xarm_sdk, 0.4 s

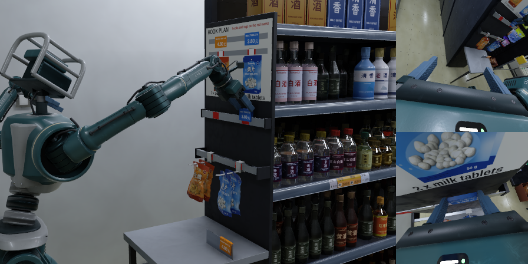R 684 -268 514, 69 1 -72, 1 -100 0, 69. L 184 466 485, 76 -43 -49, -32 -90 29, 110. Base. Camera -232 -1504 649, 50 85 -15, 86 -50 0
right.set_servo_cartesian([683.7, -268.3, 514.3, 180.0, -43.9, 0.5])
right.set_gripper_position(537)
left.set_servo_cartesian([183.6, 466.1, 484.6, 149.3, -55.5, 6.6])
left.set_gripper_position(850)
base.move(0.0, 0.0, 0.0)

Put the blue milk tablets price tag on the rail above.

right.set_servo_cartesian([682.7, -268.7, 497.5, 179.9, -44.0, 0.4])
right.set_gripper_position(500)
left.set_servo_cartesian([183.9, 466.2, 484.5, 149.3, -55.5, 6.6])
base.move(0.0, -0.1, 0.0)
